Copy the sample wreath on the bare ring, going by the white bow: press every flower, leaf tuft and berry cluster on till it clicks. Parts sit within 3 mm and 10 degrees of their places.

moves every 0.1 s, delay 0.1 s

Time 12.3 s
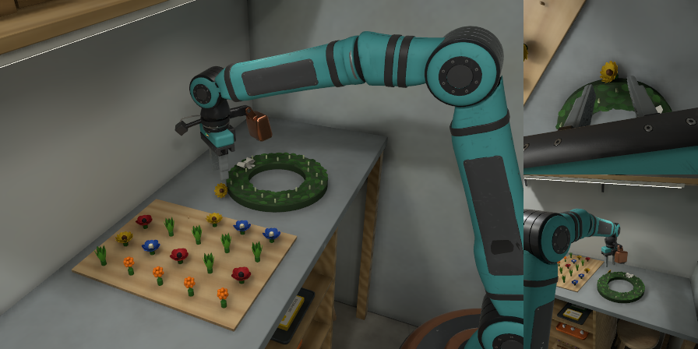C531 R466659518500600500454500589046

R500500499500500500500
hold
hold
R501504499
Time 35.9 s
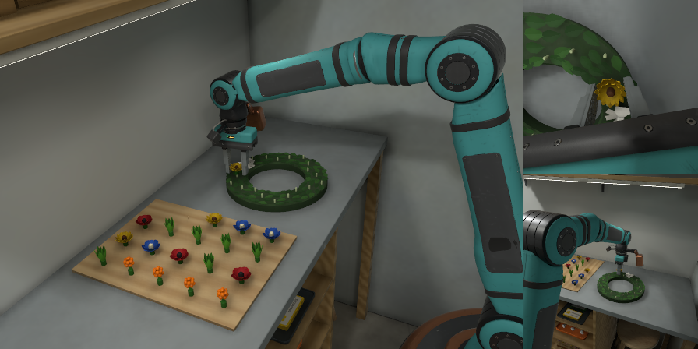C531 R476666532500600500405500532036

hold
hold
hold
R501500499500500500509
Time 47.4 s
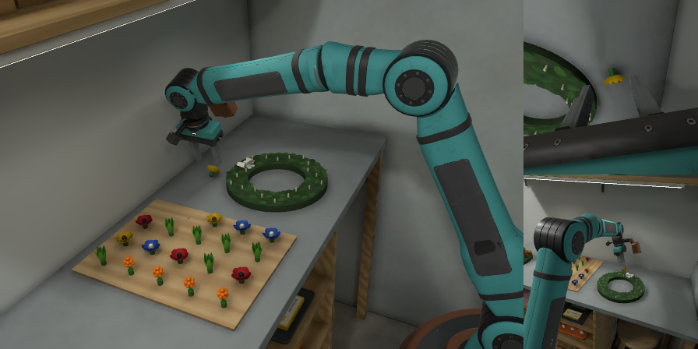C531 R456660540510598520410500544052

R504496506478500513500
R504498506478500513500
R504499506478500513500
R504500506477500513500
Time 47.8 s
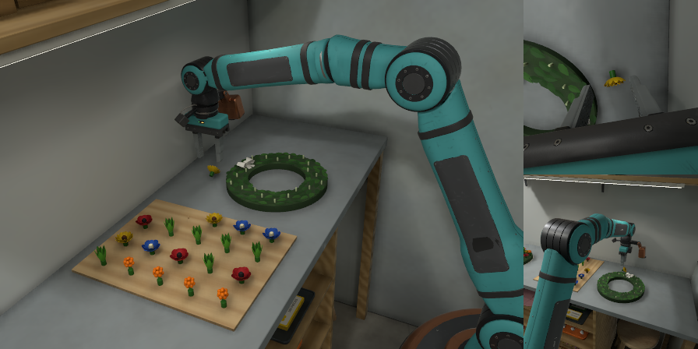C531 R457660542496600492410500544052

R504500506477500513500
R504499506478500512500
R504498505480500511500
R503497504486500508500
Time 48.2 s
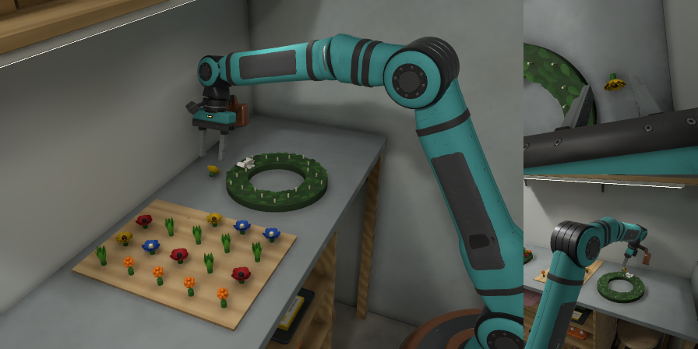C531 R458660544485594468410500544052

R502498502
hold
hold
hold
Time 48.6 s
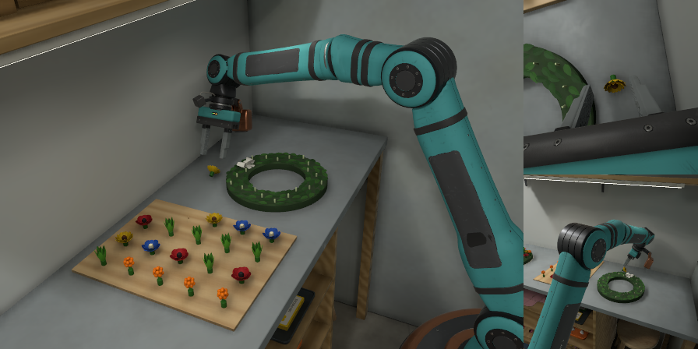C531 R458660544480589459410500544052

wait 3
R500500499
hold
hold
R500504499500496500497
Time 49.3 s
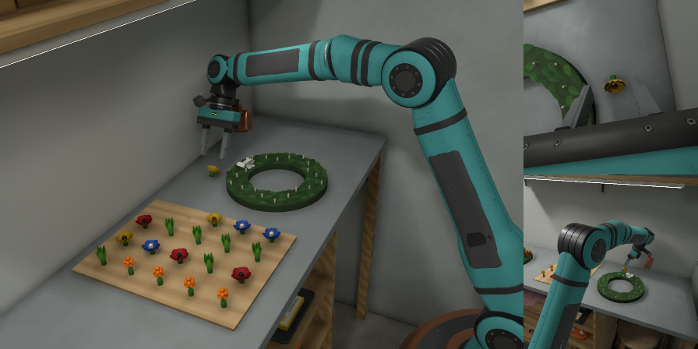C531 R458660544480589459410500544052

R500510499500493501500
R499519499
R499525499
R499525499500498500500
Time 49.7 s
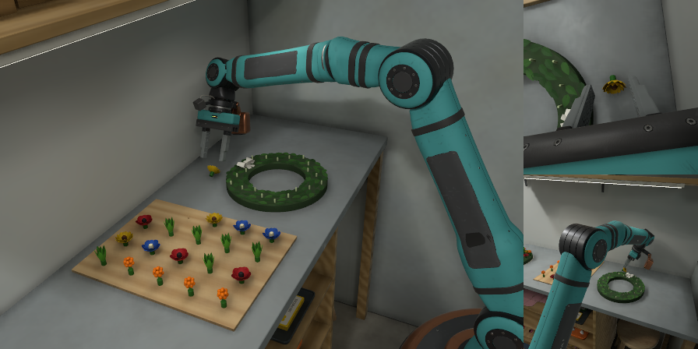C531 R458664544482589458408500539049

R500523499
R500518500
R501513500
hold
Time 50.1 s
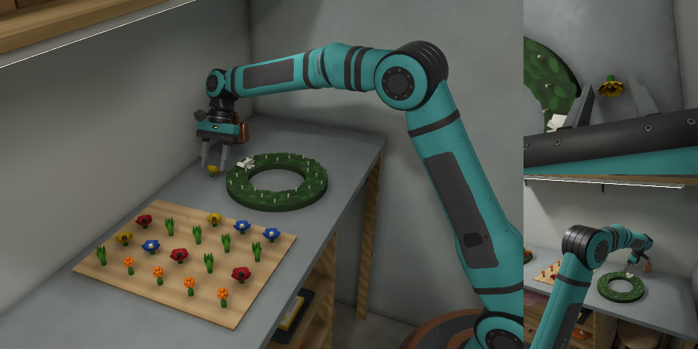C531 R458670544483589458407500538049

hold
hold
R500499499500500500480
hold
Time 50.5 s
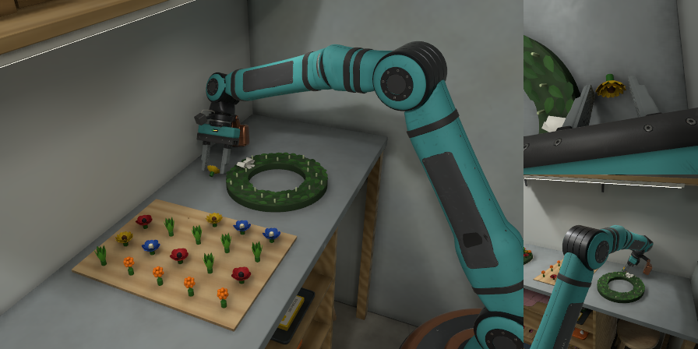C531 R458672544483589458407500538049

hold
hold
hold
hold
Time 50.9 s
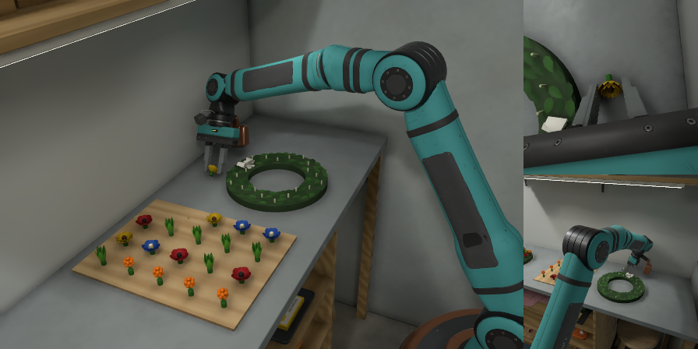C531 R458672544483589458407500538030

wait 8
R501494500
R501489500
R501480500502500499500
R501473500504500498500
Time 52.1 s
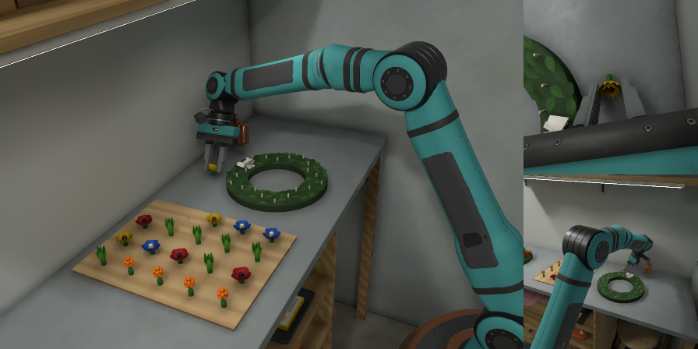C531 R458671544483589458407500538030

R501474501510500496500
R502478502516500493500
R502483502520500491500
R501485501523500489500
